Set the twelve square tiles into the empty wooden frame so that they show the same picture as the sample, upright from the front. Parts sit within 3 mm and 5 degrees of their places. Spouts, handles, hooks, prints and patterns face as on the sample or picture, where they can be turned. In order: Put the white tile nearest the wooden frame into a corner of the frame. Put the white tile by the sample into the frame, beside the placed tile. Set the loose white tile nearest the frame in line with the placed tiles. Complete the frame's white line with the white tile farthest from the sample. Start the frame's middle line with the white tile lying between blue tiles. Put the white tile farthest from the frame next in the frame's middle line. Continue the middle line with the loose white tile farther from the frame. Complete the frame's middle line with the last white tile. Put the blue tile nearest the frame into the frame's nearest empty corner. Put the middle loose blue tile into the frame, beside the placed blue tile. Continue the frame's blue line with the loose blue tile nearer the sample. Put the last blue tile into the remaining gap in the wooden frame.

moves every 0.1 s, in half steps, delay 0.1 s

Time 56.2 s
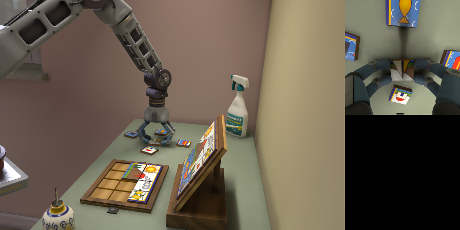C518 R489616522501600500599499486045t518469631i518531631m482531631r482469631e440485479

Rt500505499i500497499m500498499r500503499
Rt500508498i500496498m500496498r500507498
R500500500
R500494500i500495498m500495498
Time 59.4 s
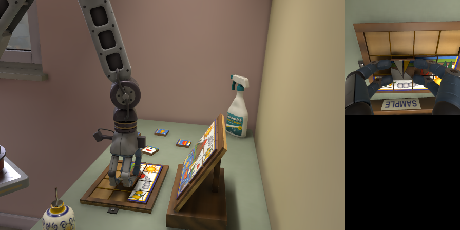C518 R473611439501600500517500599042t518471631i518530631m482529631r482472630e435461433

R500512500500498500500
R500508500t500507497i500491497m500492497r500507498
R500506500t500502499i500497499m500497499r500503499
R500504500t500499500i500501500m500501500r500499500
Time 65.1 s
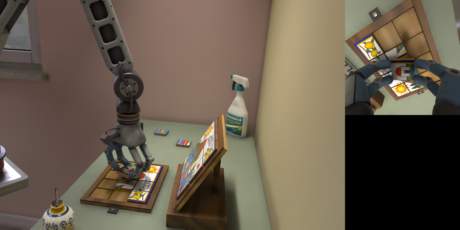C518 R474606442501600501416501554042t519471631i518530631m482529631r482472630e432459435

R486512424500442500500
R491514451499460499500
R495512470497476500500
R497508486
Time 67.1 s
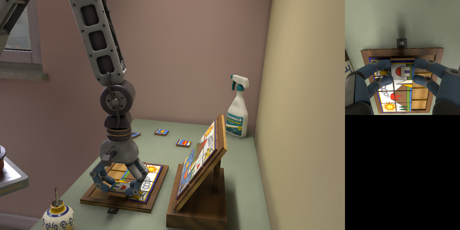C518 R471611426501600500402501517042t519471631i518530631m482529631r482472630e435460425

R501514499
R500510500
R500508500t500504498i500494498m500494498r500505498
Rt500499500i500499500m500499500r500501500
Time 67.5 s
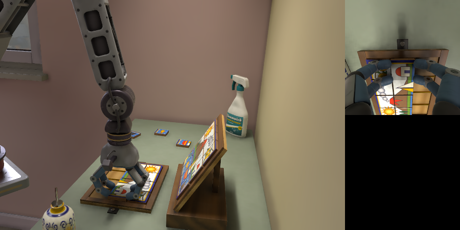C518 R471613426501600500401501517042t519471631i518530631m482529631r482472630e438462425

Ri500501500m500501500r500499500
hold
R500496500t500498500i500502500m500502500r500498500
R500488500i500502500m500502500r500498500
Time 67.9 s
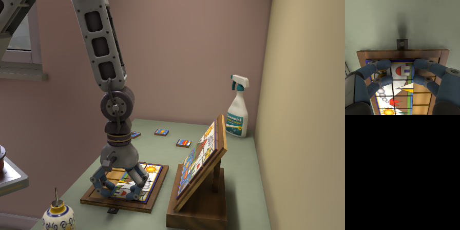C518 R471614426502600500401502517043t519471631i518530631m482530631r482472630e438463426

R500480506500502500500t500497501i500503502m500503502r500496501
R501476517500506500500t500497502r500497502
R501476537500514500500i500501501r500497502
R505476559500522500500
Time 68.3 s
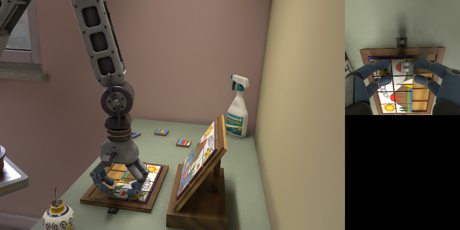C518 R471610428502600500402502519049t519468632i518533632m482533632r482468631e435460426

R510482586501534501500
R518488610503544500500
R529492624501550499500
R538496626500552500500
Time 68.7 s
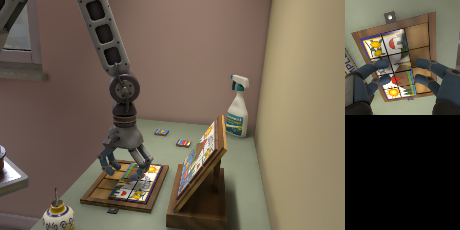C518 R473607444502600500408501540050t519467633i518533632m482533633r482467632e432459435

R552500620501552501500
R564500615503552500500
R577500605503552500500
R588500596501552499500
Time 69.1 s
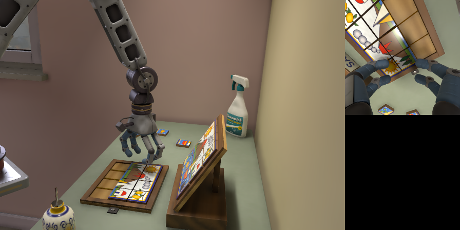C518 R483606468501600500428501570050t519467633i518533632m482533633r482467632e435464449

R600500583500552500500
R610498573501552499500
R618502559503552500500
R622504549503552500500
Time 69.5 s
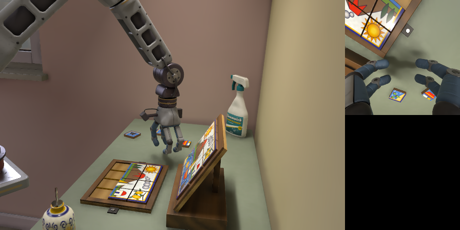C518 R502606486501600500458501591050t519467633i518533632m482533633r482467632e444475458

R616510535501546499500
R600512525501540499500
R577514515501530499500
R551516510501520499500
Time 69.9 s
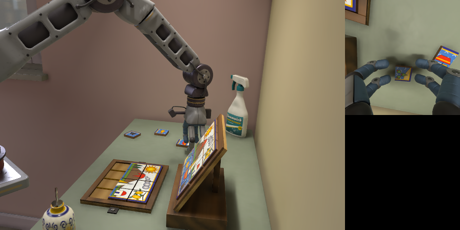C518 R525607494501600500489500599050t519467633i518533632m482533633r482467632e455489461

R528512505500510497500
hold
hold
R500500500500500500500
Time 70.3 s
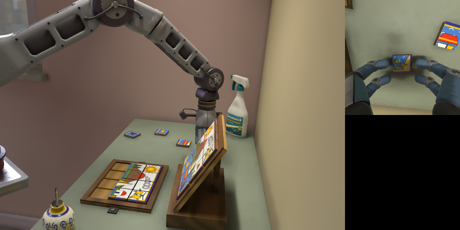C518 R532609495502600500499500600050t519467633i518533632m482533633r482467632e459496462

hold
hold
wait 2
R497500500
hold
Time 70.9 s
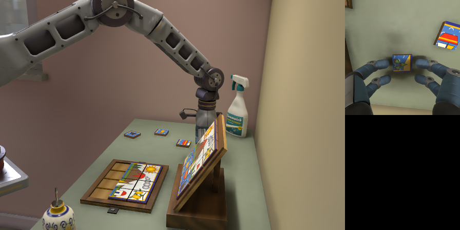C518 R532609495502600500499500600050t519467633i518533632m482533633r482467632e459496462

R499500499
hold
hold
hold
R500514503
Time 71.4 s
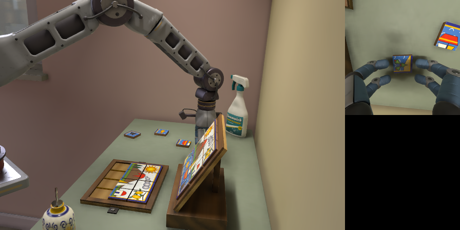C518 R532609495502600500499500600050t519467633i518533632m482533633r482467632e459496462

R500528503500500503500
R500534503
R500526500t500502498i500498498m500498498r500502498
R500518500i500497499m500497499r500503499
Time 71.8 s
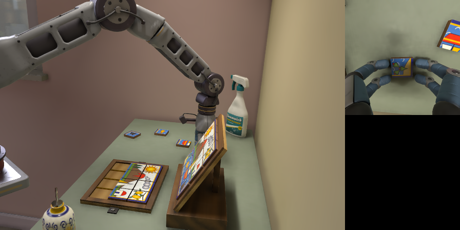C518 R532614496500600500499500600050t519467633i518533632m482533633r482467632e461499463

R500512500t500505498i500494498m500494498r500506498
Rt500502499i500498499m500498499r500502499
Rt500499501i500496500
Rt500499501i500497499m500496499r500503499
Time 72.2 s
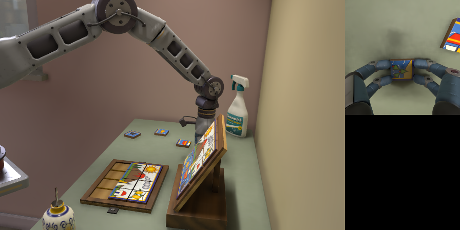C518 R532616495500600500499500600044t519470630i518530631m482530631r482470631e461500463

Rt500502500i500494498m500493498r500507498
R500494500i500495498
R499484499t500503499
R491470495500494500500
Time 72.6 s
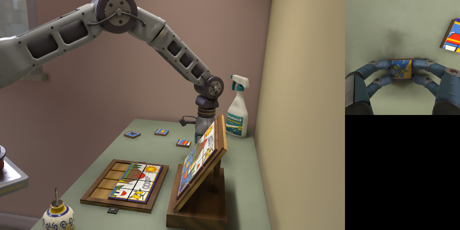C518 R532616496500600500499500600043t519469631i518528630m482529630r482471630e461500463

R480462489500486500500t500503499i500495499m500494498r500507498
R457462482500474500500t500504499i500494498m500493498r500508498
R436466475500462500500i500493497m500492497r500509497
R410474465500448500500t500505498i500492497m500491497r500510497
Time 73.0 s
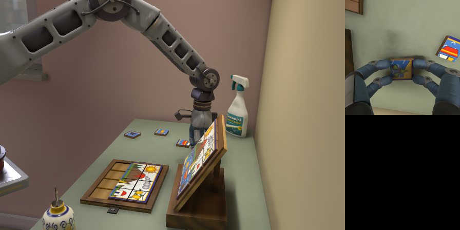C518 R526609493501600500486500599043t519470631i518528630m482529630r482471631e457493461

R393484457500438500500t500506498i500491497m500490497
R384492451500432500500i500490497m500489496r500512496
R381498451499430501500
R381498451499430501500t500506497
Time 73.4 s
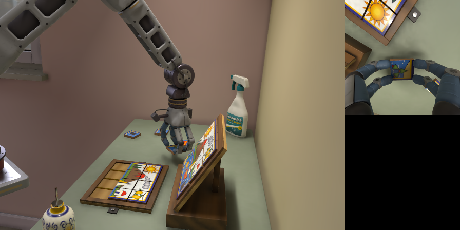C518 R505606484501600501446500584042t519470631i518528630m482528631r482471631e446477457

R383500453499430501500
R384502451500432500500
R385506453500434500500
R400508458500440503500
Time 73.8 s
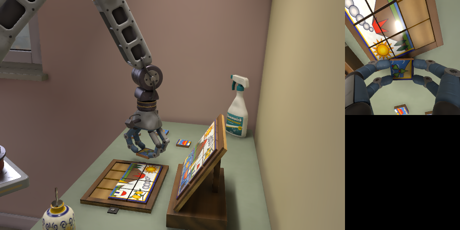C518 R481606474502600501413501549042t519470631i518528630m482528631r482471631e435466452

R418510467500450503500
R444512478499466501500
R464512486500480500500
R486508495500490500500
